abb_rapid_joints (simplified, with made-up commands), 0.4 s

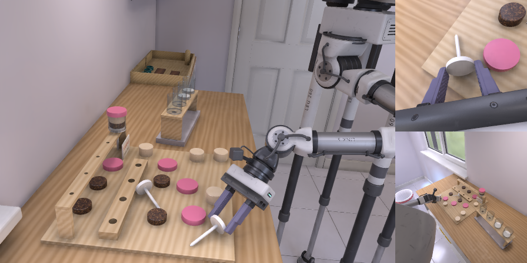R joints -84 84 104 123 143 55 -64, 762 161 37, 71 8 -70, 11 -99 0, 44. Torso joints 676. Base. Camera 1143 601 515, -51 -75 -42, -84 53 7
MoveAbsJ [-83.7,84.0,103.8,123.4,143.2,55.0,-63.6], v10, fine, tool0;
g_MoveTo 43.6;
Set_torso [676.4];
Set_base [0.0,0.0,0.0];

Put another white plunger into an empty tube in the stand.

MoveAbsJ [-83.7,85.4,102.0,124.5,141.1,56.1,-63.5], v20, fine, tool0;
g_MoveTo 37.4;
